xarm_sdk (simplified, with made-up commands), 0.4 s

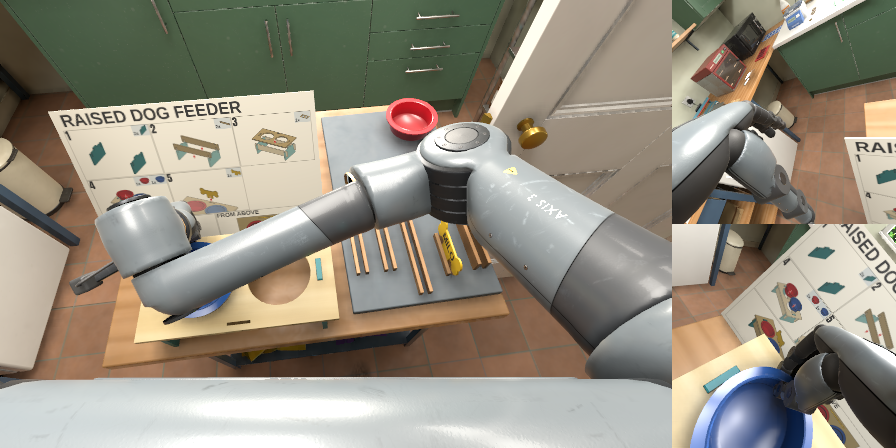R 358 254 115, -6 -7 -100, 88 46 -8, 0, tips 16 39 122, 24 53 124, 6 52 123, -13 38 59. L 468 500 333, 0 0 -100, -71 -70 0, 96, tips 17 13 122, 29 -106 123, 6 -107 125, -18 -107 121. Base. Head 0 60. Camera 116 -1 626, 50 0 -86, 0 -100 0
right.set_servo_cartesian([357.7, 254.0, 114.7, -175.2, 1.8, 117.8])
right.set_gripper_position(0)
right.move_thumb(16.4, 39.1, 122.2)
right.move_index(24.0, 52.9, 123.7)
right.move_middle(5.6, 51.6, 122.9)
right.move_ring(-13.0, 37.7, 59.2)
left.set_servo_cartesian([467.5, 500.0, 333.3, 180.0, 0.3, -45.4])
left.set_gripper_position(850)
left.move_thumb(16.9, 12.6, 122.0)
left.move_index(29.1, -106.0, 123.5)
left.move_middle(5.6, -106.9, 124.6)
left.move_ring(-18.0, -107.0, 121.0)
base.move(0.0, 0.0, 0.0)
head.move(-0.1, 59.9)

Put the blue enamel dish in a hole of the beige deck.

right.set_servo_cartesian([357.8, 254.1, 110.2, -175.2, 1.8, 117.8])
right.move_thumb(24.5, 75.4, 101.1)
right.move_index(22.6, 32.5, 112.9)
right.move_middle(5.6, 35.6, 113.3)
right.move_ring(-13.2, 37.6, 59.1)
left.set_servo_cartesian([468.0, 500.5, 333.1, 179.9, 0.3, -45.4])
